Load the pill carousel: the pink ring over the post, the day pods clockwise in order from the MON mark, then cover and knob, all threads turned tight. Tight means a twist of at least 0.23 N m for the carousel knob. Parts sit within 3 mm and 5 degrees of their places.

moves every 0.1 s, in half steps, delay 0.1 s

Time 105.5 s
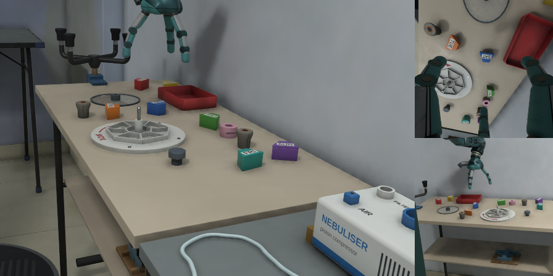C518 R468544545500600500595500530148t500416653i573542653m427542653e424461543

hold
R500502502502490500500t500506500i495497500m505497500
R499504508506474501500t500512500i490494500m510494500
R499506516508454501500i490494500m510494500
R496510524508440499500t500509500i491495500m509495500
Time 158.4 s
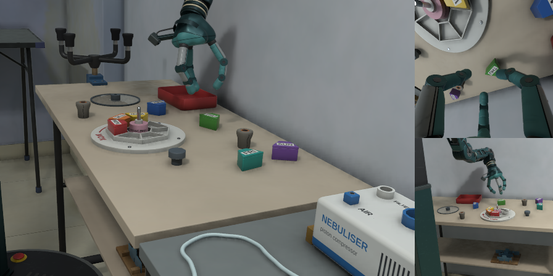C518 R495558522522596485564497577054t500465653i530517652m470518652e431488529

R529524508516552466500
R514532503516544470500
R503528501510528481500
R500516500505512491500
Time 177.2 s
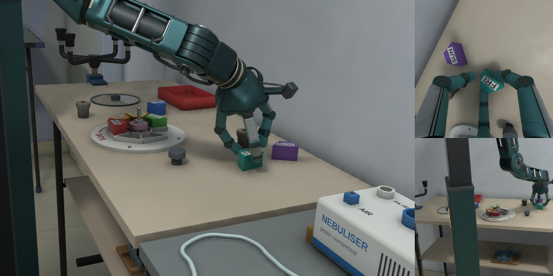C518 R519575465527594521426534443037t500475652i524514653m476514653e432497449

Rt500509497i488493495m512493495
Rt500509497i486492494m514492494
hold
Rt500493503i498499501m501500501
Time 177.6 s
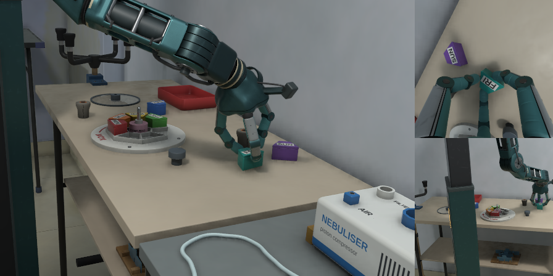C518 R519575465527594521426534443029t500483649i523513652m478513652e432497449

hold
hold
Ri496498499
R500494500m503498499
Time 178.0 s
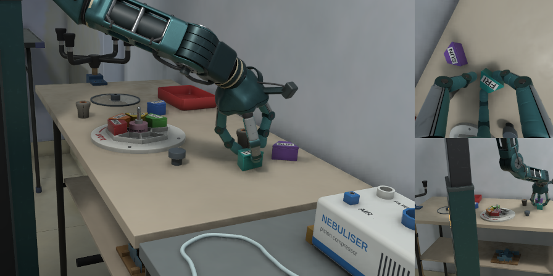C518 R519575465527594521426534443036t500476653i523514654m477514653e432497449

R500482500500498500500m504498499
R500460500500496500500i496497498
R502434501499492502500i495497498
R492420506497482500500m505497498
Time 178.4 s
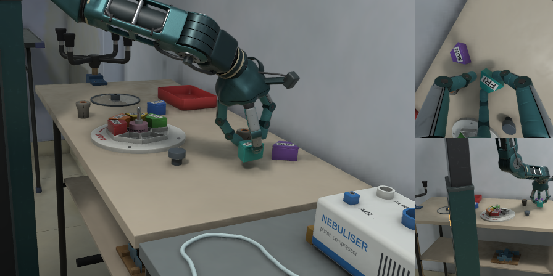C518 R519569466526594522427534441036t500475653i523513653m477514653e430497449

R477420517496472502500i495497498
R454440534497466503500m506497498
R429468555499462504500
R411490569500460503500i494497497m506496497
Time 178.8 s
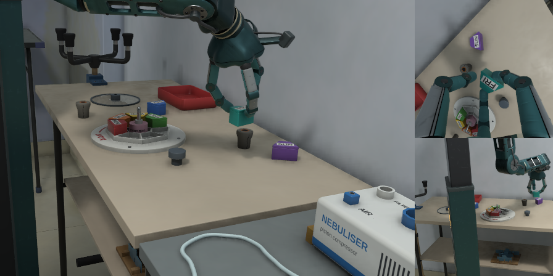C518 R510554473519595525443531424035t500475653i523513653m477513653e423498450

R403498575500460503500m507496497
R402500576502460501500i494496497
R403500575502460501500
R406504572503460500500i493496497m507496497
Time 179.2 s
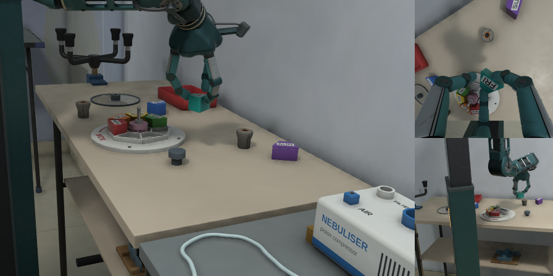C518 R491553487511595528465531411035t500475653i523513653m477513653e414498450

R413510567504460501500
R431522554504462501500i492496497m508496497
R458542533506468500500
R483546514506476500500i492495497m508495497
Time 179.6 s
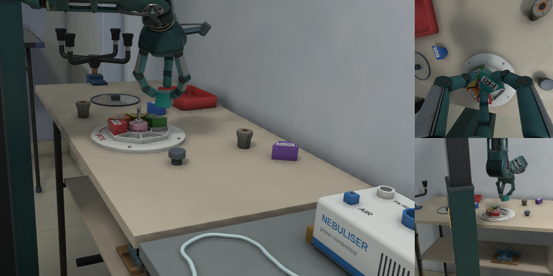C518 R473557500503595532492532406035t500475653i523513653m477513653e407498448

R496532505504486501500
R502516501502494501500i491495497
R500506500m509495497
R498502499
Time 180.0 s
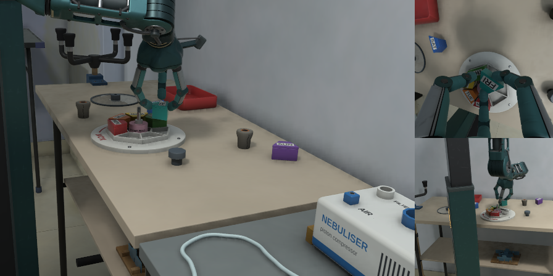C518 R472563501499594534501534406035t500475653i523513653m477513653e411498449

Ri491495497
Ri490494497
Rm510494497
R502502501i490494496m510494496
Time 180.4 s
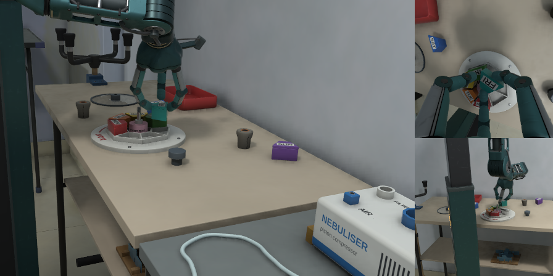C518 R472563501499594534500534406035t500475653i522513653m477513653e411498449

R500508500
R500518500502500501500
R500528500i489494496
R501528498500502503500i489494495m511494495
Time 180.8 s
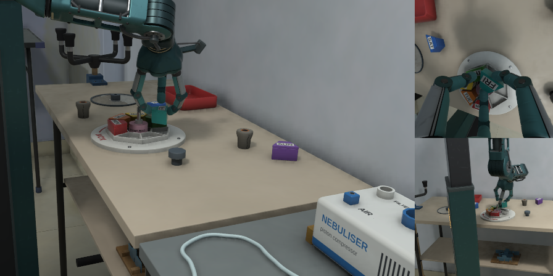C518 R472566501499594535500535406034t500475653i522513653m478513653e411498449

R501524498
R502518501
R500512500m511493495
R498508499
